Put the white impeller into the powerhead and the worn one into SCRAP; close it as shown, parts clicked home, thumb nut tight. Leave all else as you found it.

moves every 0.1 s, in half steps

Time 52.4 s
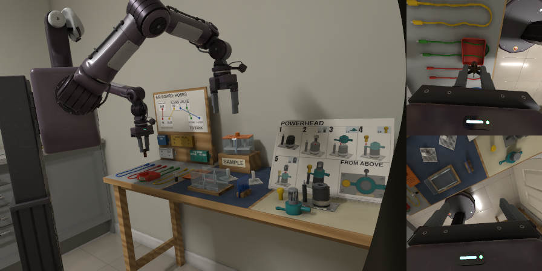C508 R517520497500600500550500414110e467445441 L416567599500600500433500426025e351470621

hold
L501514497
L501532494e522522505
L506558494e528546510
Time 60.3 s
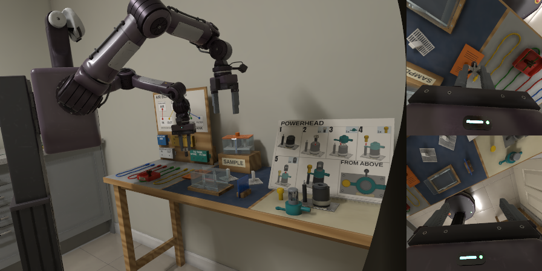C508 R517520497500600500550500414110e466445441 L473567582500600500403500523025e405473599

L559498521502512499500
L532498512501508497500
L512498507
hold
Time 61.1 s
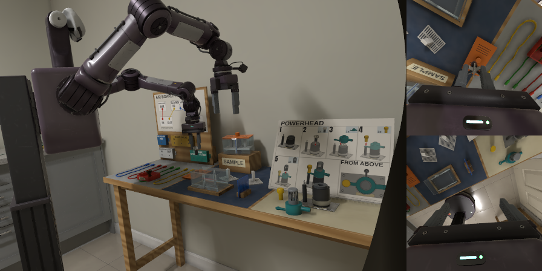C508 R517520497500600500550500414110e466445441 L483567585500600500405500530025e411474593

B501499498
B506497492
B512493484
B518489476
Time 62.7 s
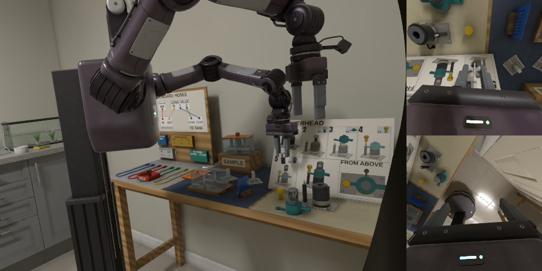C508 R561520410500600500504500400110e489445385 L572567504500600500430500571025e512474545

B532479455
B528482461
B524486468
B518490476
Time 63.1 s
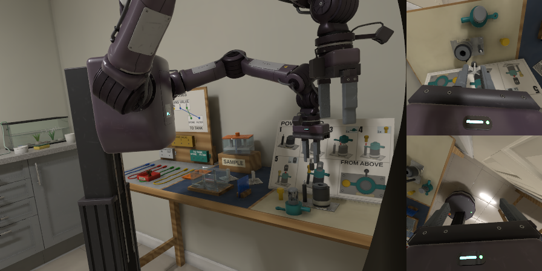C508 R564520386500600500492500400110e490445369 L587567478500600500439500579025e532474526

B512493484
B506496493
hold
hold
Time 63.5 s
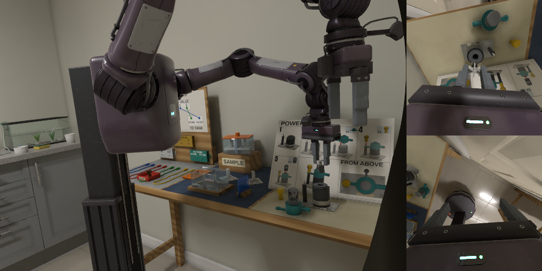C508 R565520380500600500489500401110e490445366 L590567471500600500441500581025e537474521

hold
hold
hold
hold
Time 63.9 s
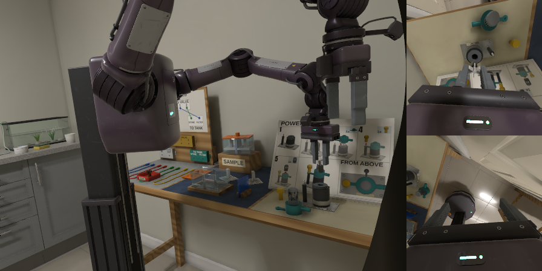C508 R565520381500600500489500401110e491445366 L590567472500600500441500581025e537474520

hold
hold
L495514503
L494532502
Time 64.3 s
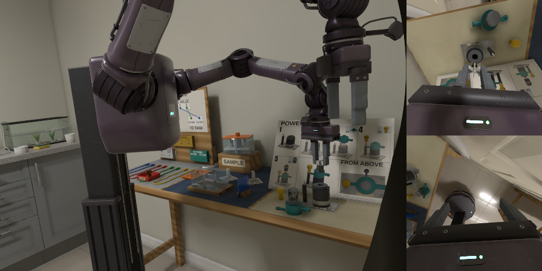C508 R564520381500600500489500401110e490445366 L590568472500600500441500581025e537475521

L492540503
L494538502
L495532503
L495526503
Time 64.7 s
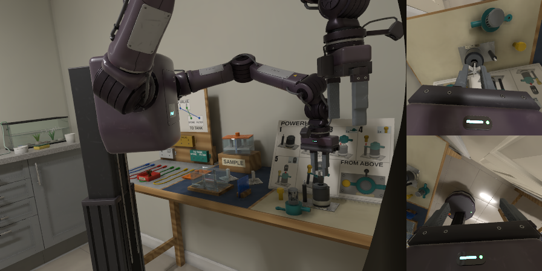C508 R565520380500600500489500401110e491445366 L589577472500600500441500581025e538480520

R497498502 L497524502
L498526501
L498526504
L498522504
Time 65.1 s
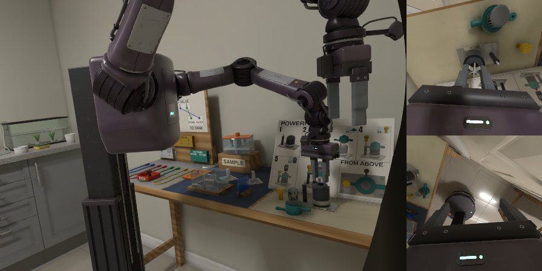C508 R565520380500600500489500401110e491445366 L589583472500600500441500581025e538483519

L497512502
hold
hold
L497500502500500500515
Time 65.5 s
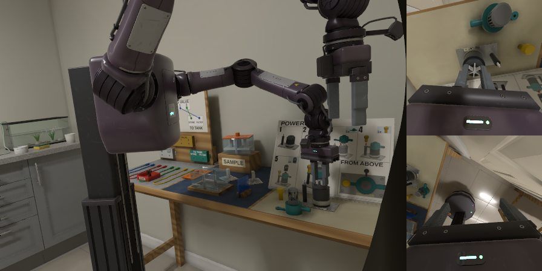C508 R565520380500600500489500401110e491445366 L589584472500600500441500581025e539484519

hold
hold
hold
hold
hold
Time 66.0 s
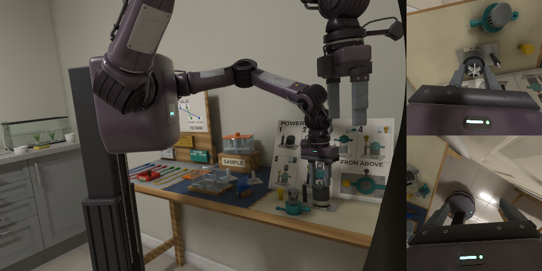C508 R565520380500600500489500401110e491445366 L589584472500600500441500581040e538484519

hold
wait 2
L499480503
L499464503498496501500
L497464502498482501500
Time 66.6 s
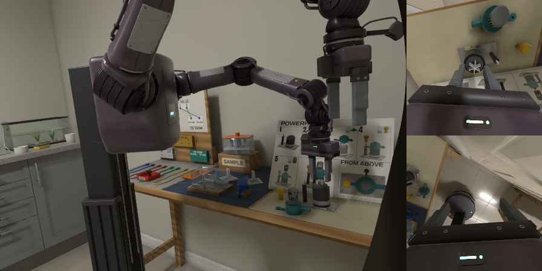C508 R565520380500600500489500401110e491445366 L589580472500600500439500579040e538482520

L495474503500470500526
L493482500500466500500
L490486499500464500500
L484492498500464500500
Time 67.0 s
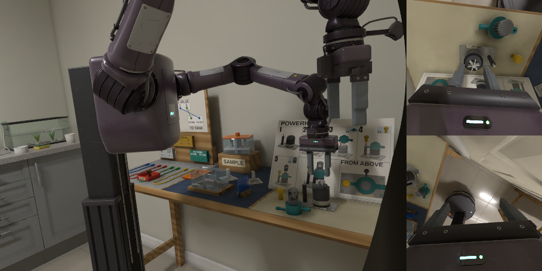C508 R565520380500600500489500401110e491445366 L588576471500600500420500560040e538482522

L482496498500464500500
L479498497500464500500
L476498497498464501500e501504504
L476500497498464501500
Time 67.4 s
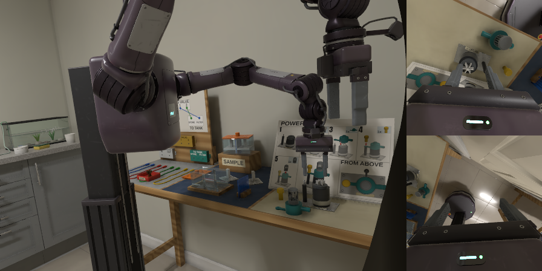C508 R565520380500600500489500401110e491445366 L584576470500600499408500539050e538483525

L478500495500464500500
L478500495500464500500e500502500
L478500495500464500500e499492498
L478500495500464500500
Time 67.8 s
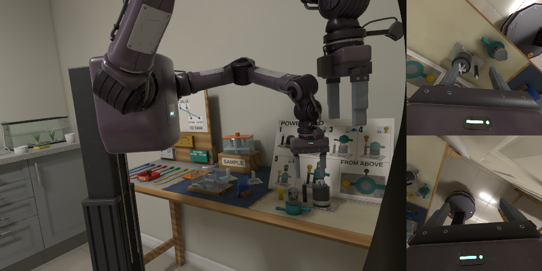C508 R565520380500600500489500401110e491446366 L580576469500600499401500512066e538482526

L477498494500464500500
L476500497500464500500e500502500
L476500497500464500500e499492496
L478498495500464500500e501500497
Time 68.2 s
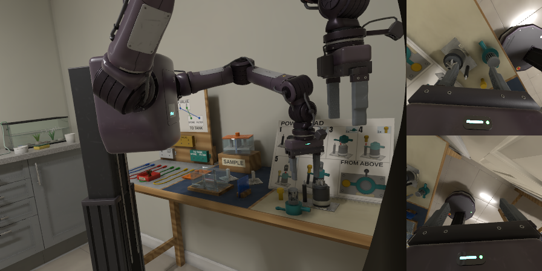C508 R565520380500600500489500401110e491445366 L575576467500600500401500484066e538482527

L478498495498464501500e501508502
L478500495498466501500e500502500
L478500495500466500500e499494496
L478500495500464500500e499496496
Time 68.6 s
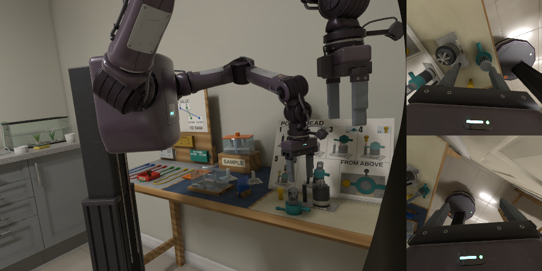C508 R565520380500600500489500401110e491445366 L570576466500600499410500455066e538481528

L476500497500464500500e501504497
L476500497500464500500e501502497
L478500495500464500500e499492496
L479500497500466500500e501500497
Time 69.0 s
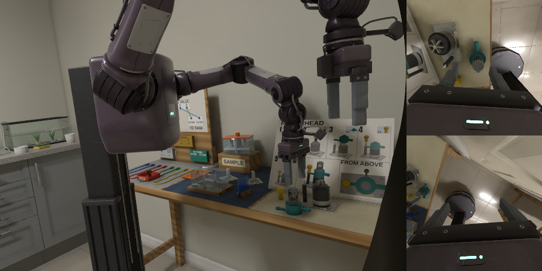C508 R565520380500600500489500401110e491445366 L566577464501600500426500433066e538481528

L482498498498470501500e501504497
L486500497498478501500e501506494
L491498501500488500500e501504494
L494498502500494500500e502508499
